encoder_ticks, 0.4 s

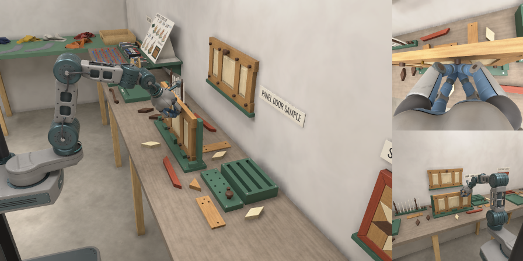R joints -12 15 5 107 -24 33 151, 691 127 230, 53 31 -79, -53 -60 -60, 2, tips 0 -10 159, 10 0 158, 0 11 160, -11 0 160. Torso joints 594. Base. Camera 389 -1197 888, 26 84 -49, 96 -29 2
1908,2223,2105,3260,1779,2424,3769,2,0,-10,159,10,0,158,0,11,160,-11,0,160,594,0,0,2048

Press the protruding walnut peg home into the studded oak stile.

1909,2216,2151,3211,1786,2416,3771,0,0,25,131,-38,0,113,0,-40,111,39,0,112,594,0,0,2048
